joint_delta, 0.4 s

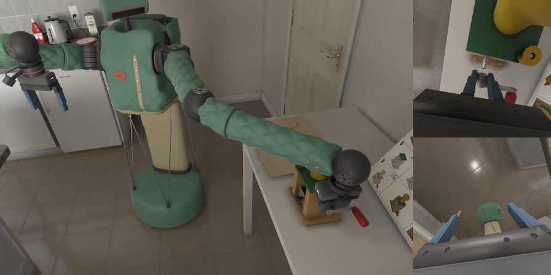R joints 113 29 -87 104 -68 98 -103, 684 1 361, 0 0 -100, 0 -100 0, 110. L joints 95 24 95 44 72 98 -46, 742 923 114, -23 -10 -97, -37 93 0, 23. Torso joints 600. Base. Camera 1396 777 824, -77 -25 -58, -25 97 -8

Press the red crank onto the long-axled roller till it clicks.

R500500500499500500499500 L501497499507500498496487 B500500500
